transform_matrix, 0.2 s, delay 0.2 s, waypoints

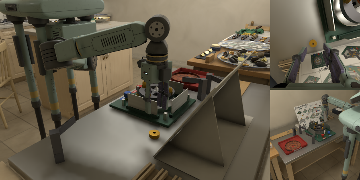R 759 -128 117, -1 0 -100, 23 97 0, 50. Base. Camera 1114 -643 445, -60 70 -40, 76 64 -2
matrix: -0.972 0.234 -0.010 0.759 0.234 0.972 0.001 -0.128 0.010 -0.001 -1.000 0.117; gripper: 0.050
base: 0.000 0.000 0.000

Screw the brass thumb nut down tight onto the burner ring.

matrix: -0.979 0.205 -0.003 0.765 0.205 0.979 -0.005 -0.139 0.002 -0.006 -1.000 0.075
